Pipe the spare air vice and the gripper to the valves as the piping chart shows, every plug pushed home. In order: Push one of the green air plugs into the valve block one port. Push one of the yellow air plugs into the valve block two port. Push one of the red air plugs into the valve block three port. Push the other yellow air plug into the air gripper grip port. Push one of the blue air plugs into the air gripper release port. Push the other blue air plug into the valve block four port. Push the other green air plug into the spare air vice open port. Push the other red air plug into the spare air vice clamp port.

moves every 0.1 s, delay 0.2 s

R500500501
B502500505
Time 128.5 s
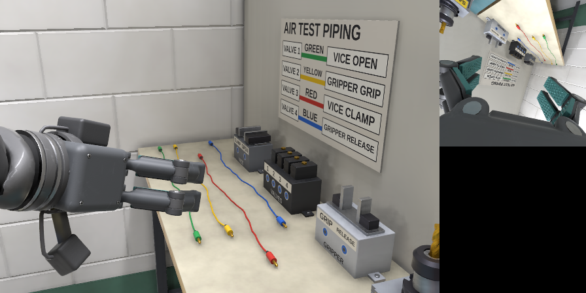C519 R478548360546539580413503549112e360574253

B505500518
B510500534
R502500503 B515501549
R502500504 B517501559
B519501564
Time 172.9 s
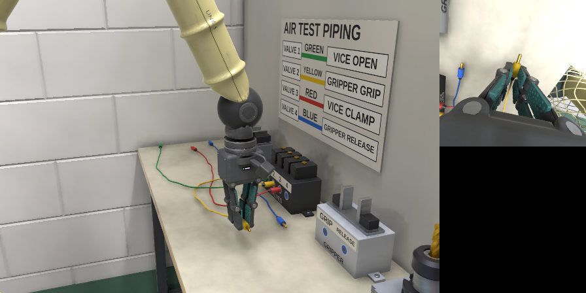C519 R508603440501600500410501457012e451441420

R513500492499468500500
R513500492499468500500e512508469
R513500493500468500500
R513501493500469500500
R513502493500469500500
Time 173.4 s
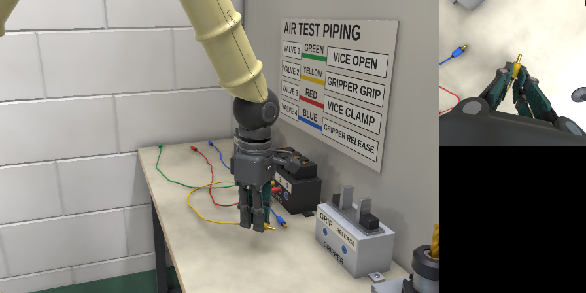C519 R515603435500600500453500412012e458444403

R513502495500469500500
R514502494500471499500e512515469
R516502493500474499500
R516503494500482500500
R516503494500490500500
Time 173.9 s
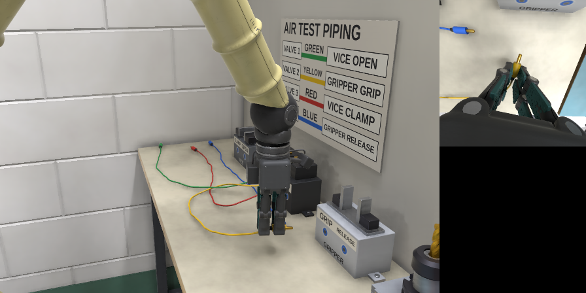C519 R523604432500600500510500401012e464452385

R512502496
R507501497
R503500499
hold
hold
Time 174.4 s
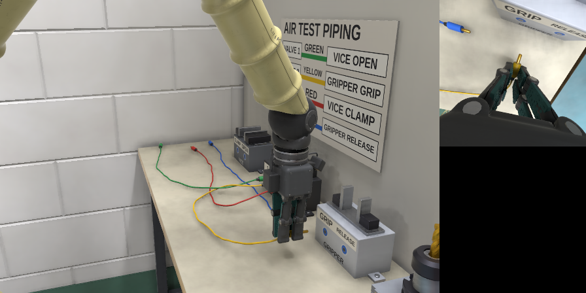C519 R530605429500600500529500404012e469457378

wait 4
R499499501
hold
hold
hold
R503502504500499500500
R507506509
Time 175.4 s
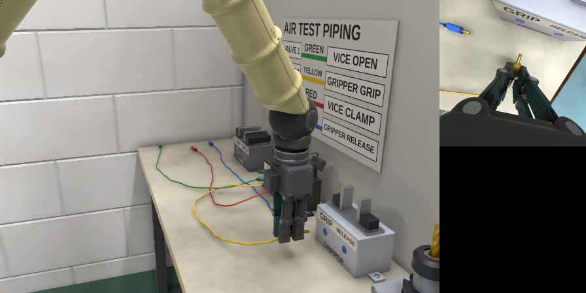C519 R530605429500600500528500404012e469457378

R511508512
R513509513
R513506511
R512503508
R511500505
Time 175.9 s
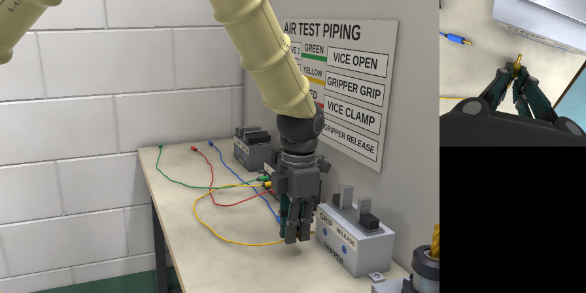C519 R535609433500600500529500404012e473461383

R509500503e505506500
R508499503e504505499
R508499503e504505501
R510499504e504505502
R511499505e503504501
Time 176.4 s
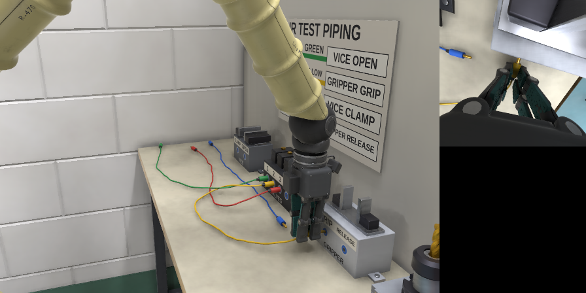C519 R541610436500600500529500404012e476464384

R509498504e503504501
R510498504e503503501
Re502502501
hold
R504498502
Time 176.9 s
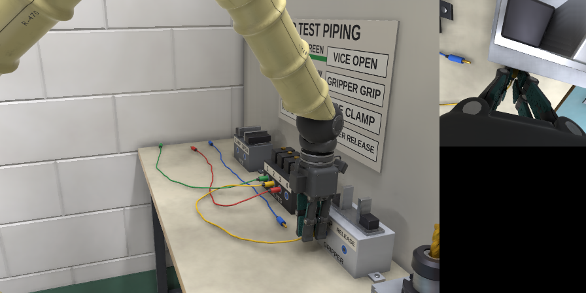C519 R544610437499600500529500404012e478467385

R500498501
R498498501
R498498501500500499500
hold
hold
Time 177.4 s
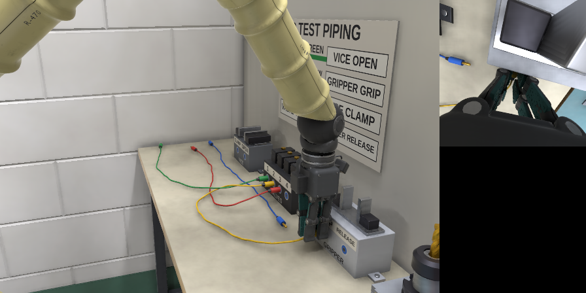C519 R544610437500600500529500404012e478466385

R501498502
R504498503
R505498503
hold
R502498502
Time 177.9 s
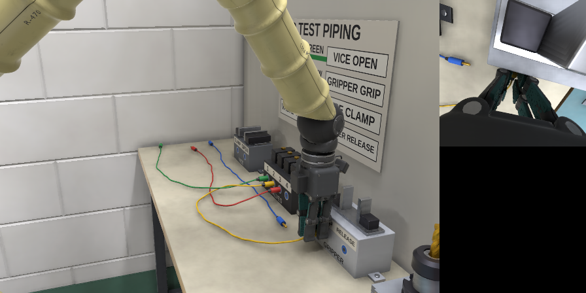C519 R544610437500600499529500404012e478467386

R501498501501500499515
R500498501
hold
hold
R499498500
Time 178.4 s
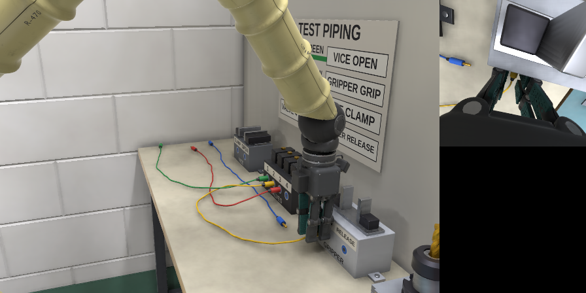C519 R545610437500600500529500404028e478466385

R498494500
R495488499
R488482497
R483479497500500500523e484484491
R481484502499502500500e486485497
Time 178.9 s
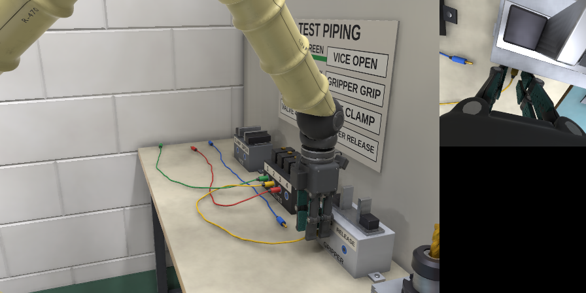C519 R544607437500600500529500404027e476464384

R483492509499505500500e491488508
R487498517500514500500
R490500522500523500500
R492500522500529500500
R494501521500532500500
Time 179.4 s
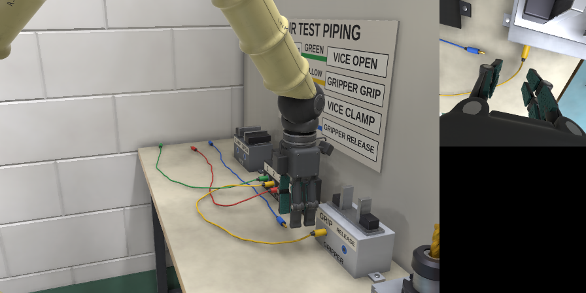C519 R535601440501600500518500402050e470457387

R495502519500532500500
R496502519501532500500e494496535
R496502520501532500500e494497534
R496501520500532500500e492498536
R496501520500532500500
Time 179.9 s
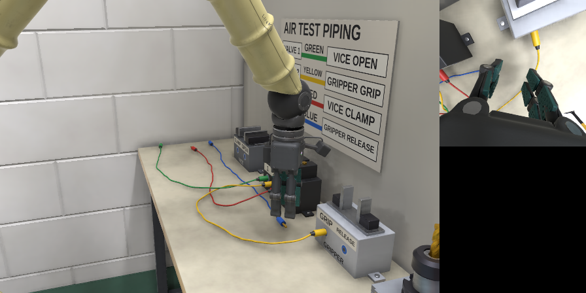C519 R532602451501600500460500408050e466452409

R496502520500532500500
R496502519500531500500
R496502520500529500500
R496502520500522500500
R496501519500514500500
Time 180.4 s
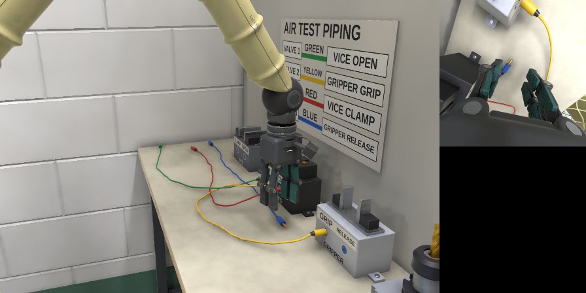C519 R530603462500600499414500449050e461452431

R496501515501507500500
R497501510
R499501504500501500500
R500500501
hold
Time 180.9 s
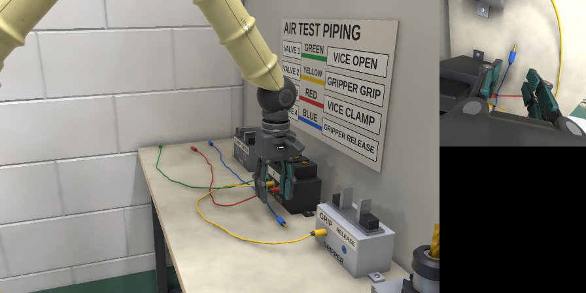C519 R528604471500600500404500472050e458453442

hold
hold
R501505499500499500480
R503511498e509506497
R505518497
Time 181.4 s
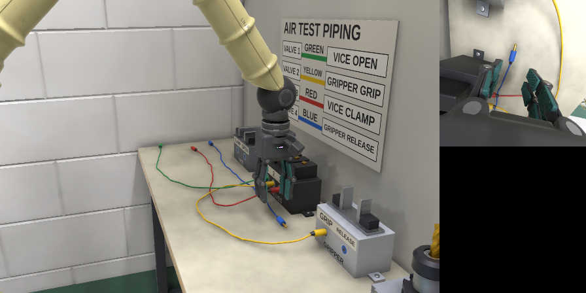C519 R528604472500600500404500472050e458453442

R506522496
R505522497
R503518498
R500513499
R499507500
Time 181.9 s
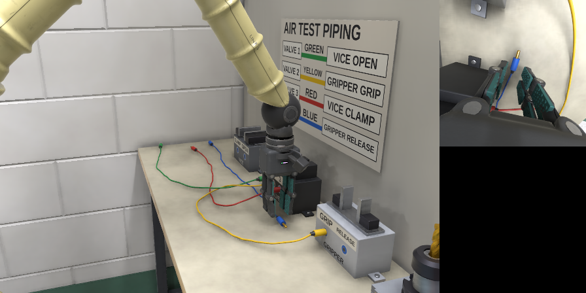C519 R531613470500600500404500472030e464459442

R499504500
R499503500
R500502500
hold
R500501500500500499470
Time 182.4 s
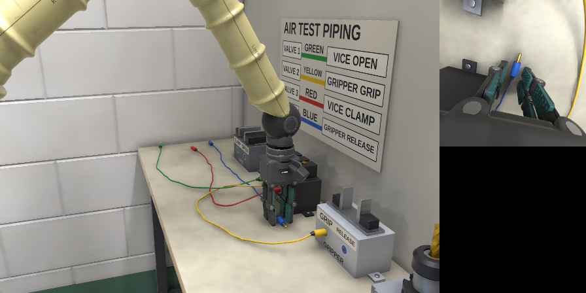C519 R531618470500600500404500472030e466462443

hold
hold
R500500501
hold
hold
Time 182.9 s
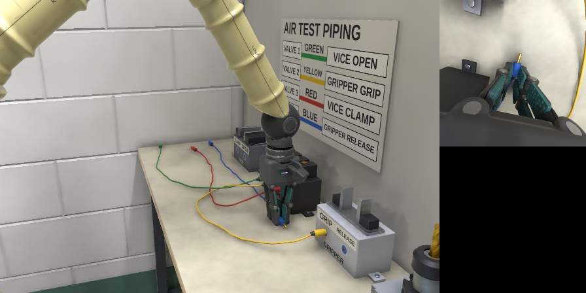C519 R531618469501600500404501472012e466462443

hold
hold
R500494498
R500486495500499500500
R500474490500496500500
R500467484500491500500e491479474
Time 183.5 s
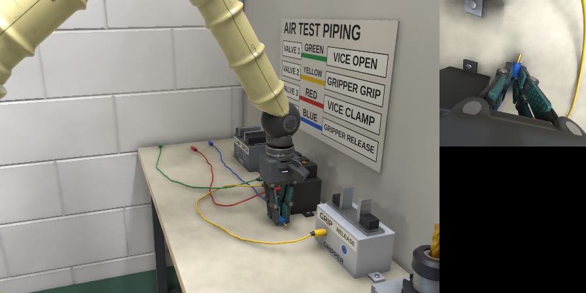C519 R531616469501600500404501471012e466461443

R500471475500481501500e496481461
R501481468499471501500e502487454
R502491466499467500500
R501496466500466500500
R500499465500466500500
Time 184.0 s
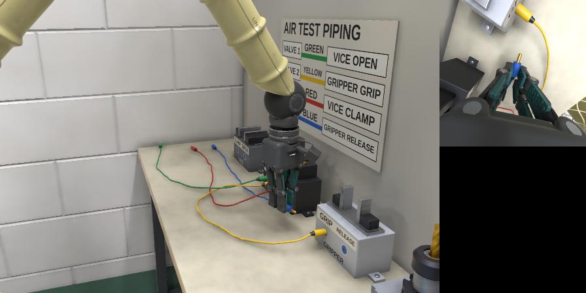C519 R532603456501600500420501440012e463452426

R500499465499466500500
R501499465499466500500e505505449
R501500466499466501500
R502501465500466501500
R503501466500468500500
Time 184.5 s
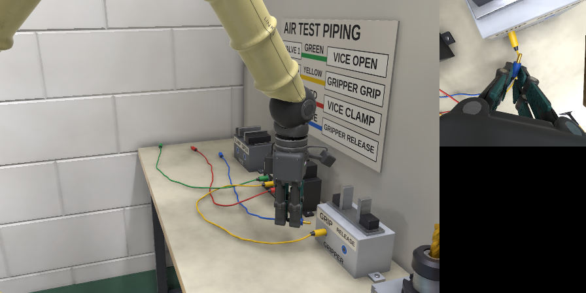C519 R532603437501600500474500403012e466452398

R503502467499473500500
R504503469499478500500
R504504473500486500500e500510469
R504504477500494500500e500507478
R504502484499498499500e500504488
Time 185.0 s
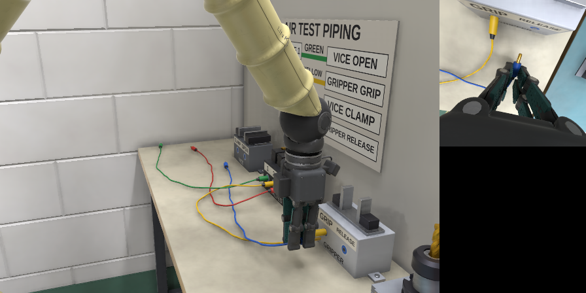C519 R534604419500600500526500403012e467458373

R502501491e499502494
R500500496e500500499
Re500500501
hold
hold
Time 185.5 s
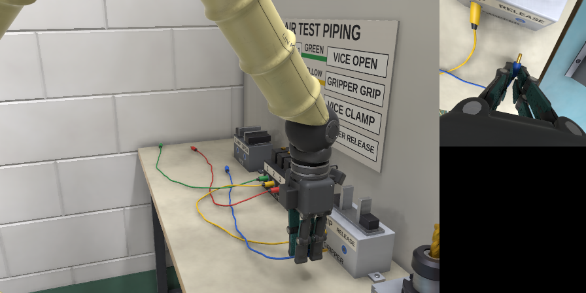C519 R535605412501600500529500404012e467460365

hold
R503502504
R507505508
R511508512
R513509513
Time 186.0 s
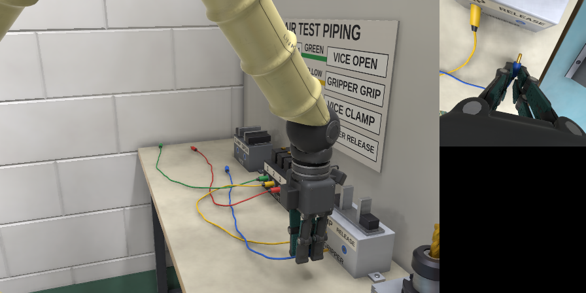C519 R536606413501600500529500404012e468461366

R514507511
R513503508
R511500505
R508500503
R508499503
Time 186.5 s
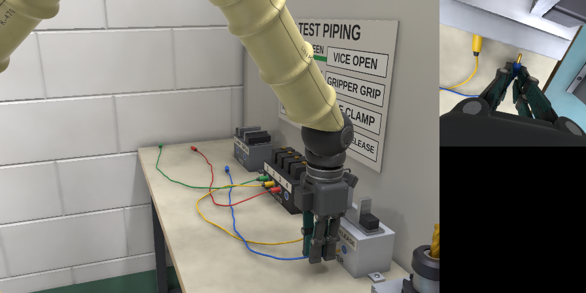C519 R544610419500600500529500404012e474465372

R508499503
R510499504
R511499504
R510499503
R510499503
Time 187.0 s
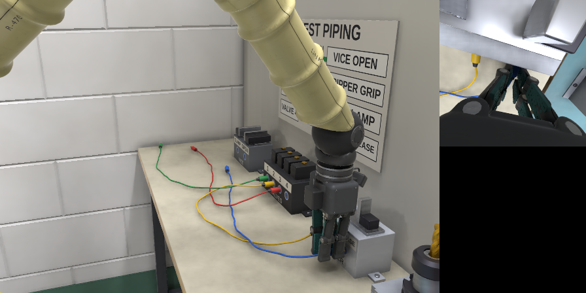C519 R548610420500600500529500404012e476468373

hold
R506499502
R504499501
R501499500
R500499500
R499499500
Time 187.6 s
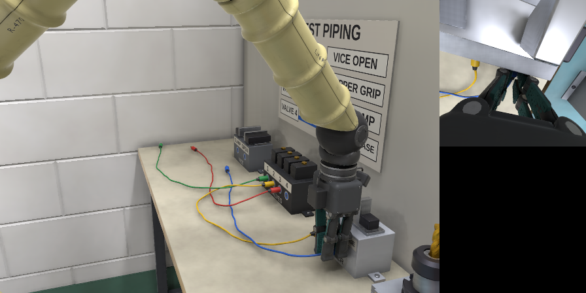C519 R549610420499600499529500404012e477469373

hold
hold
R499498501500500500515
hold
R499499500
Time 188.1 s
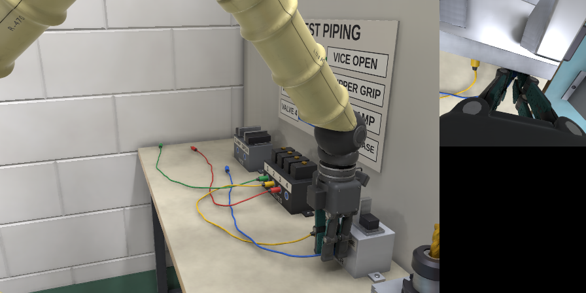C519 R549610420500600500529500404012e477468374

hold
R499496500e499500495
R497490500
R491483498500500499500
R484478496500500497500
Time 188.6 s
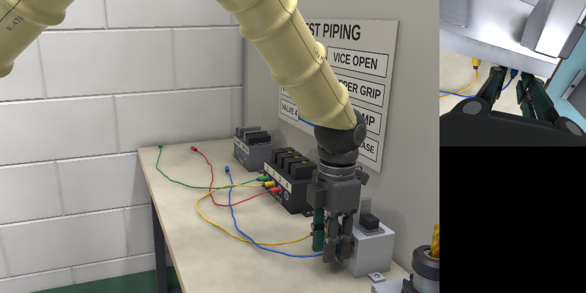C519 R549609420500600500529500404027e476468373

R479479501501500495523
R477485512501499493500
R479492528501497490500
R481495545502493488500e485474544
R482496555502488487500e485477555
